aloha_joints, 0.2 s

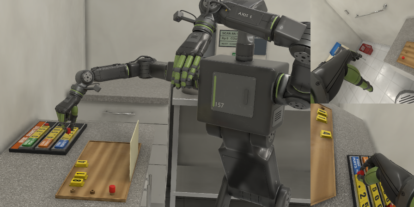R joints 101 120 -104 95 98 -52 -22, 265 -640 79, 0 2 -100, 99 -13 0, 5, tips 15 33 125, 16 61 126, 7 45 63, -10 43 56, -22 41 51. L joints 128 17 -83 95 91 -97 79, 426 -8 403, 0 0 -100, -100 0 0, 96, tips 15 12 123, 21 -106 124, 4 -106 125, -13 -107 122, -28 -104 102. Torso joints 442. Base. Camera 1494 594 671, -80 -53 -27, -56 83 3
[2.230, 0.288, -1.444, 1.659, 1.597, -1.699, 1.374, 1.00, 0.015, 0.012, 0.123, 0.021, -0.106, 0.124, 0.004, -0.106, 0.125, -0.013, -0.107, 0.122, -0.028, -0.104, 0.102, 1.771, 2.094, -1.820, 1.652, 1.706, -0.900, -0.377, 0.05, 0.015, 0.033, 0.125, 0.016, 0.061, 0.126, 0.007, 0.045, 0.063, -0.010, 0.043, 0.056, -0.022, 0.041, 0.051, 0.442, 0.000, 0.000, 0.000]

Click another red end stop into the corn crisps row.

[2.229, 0.289, -1.445, 1.661, 1.596, -1.698, 1.376, 1.00, 0.015, 0.012, 0.123, 0.021, -0.106, 0.124, 0.004, -0.106, 0.125, -0.013, -0.107, 0.122, -0.028, -0.104, 0.102, 1.714, 2.145, -1.787, 1.609, 1.571, -0.841, -0.124, 0.00, 0.016, 0.045, 0.121, 0.017, 0.050, 0.122, 0.007, 0.045, 0.063, -0.011, 0.043, 0.056, -0.022, 0.041, 0.051, 0.442, 0.000, 0.000, 0.000]
